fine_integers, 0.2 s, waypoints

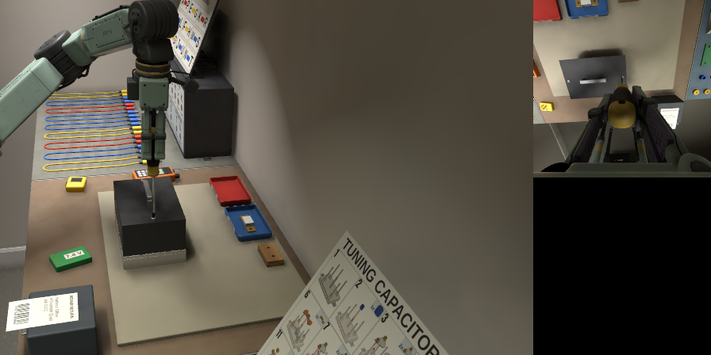R 610 -54 290, -3 1 -100, -8 -100 -1, 31. Base. Camera 473 -1078 750, 31 84 -45, 95 -31 7
60975,-5427,28983,-31287,1190,398,3089,0,0,0

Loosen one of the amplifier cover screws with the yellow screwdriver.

60970,-5418,28892,-30753,-6187,420,2170,-53,18,0
